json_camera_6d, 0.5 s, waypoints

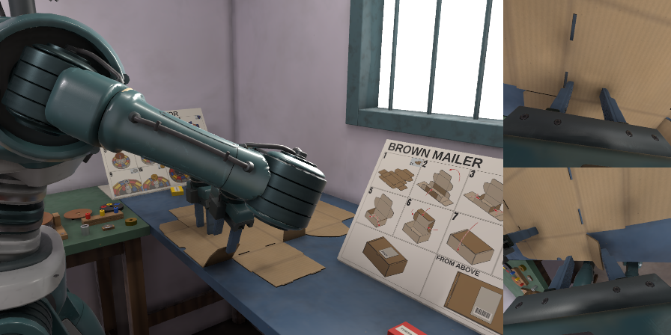R -60 157 921, -20 83 53, 53 54 -65, 51. L -125 159 1128, 2 97 26, 56 20 -80, 50. Base. Camera 451, -2 -97 -25
{"right": {"position": [-0.060, 0.157, 0.921], "rotation": [0.826, -0.151, 0.543, 0.529, 0.542, -0.653], "gripper": 0.051}, "left": {"position": [-0.125, 0.159, 1.128], "rotation": [0.825, -0.163, 0.540, 0.564, 0.202, -0.801], "gripper": 0.050}, "base": [0.000, 0.000, 0.000]}

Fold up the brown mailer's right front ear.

{"right": {"position": [-0.097, 0.146, 0.975], "rotation": [0.826, -0.149, 0.544, 0.494, 0.656, -0.570], "gripper": 0.051}, "left": {"position": [-0.126, 0.162, 1.128], "rotation": [0.825, -0.160, 0.542, 0.564, 0.206, -0.799], "gripper": 0.051}, "base": [-0.001, 0.000, 0.000]}
